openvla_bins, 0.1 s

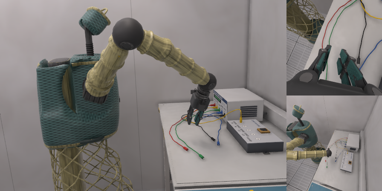R 257 124 1393, -19 82 55, 98 13 13, 30. Base. Camera 1441, -5 -97 -24

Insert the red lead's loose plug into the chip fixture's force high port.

120 138 122 115 118 115 67 128 128 128
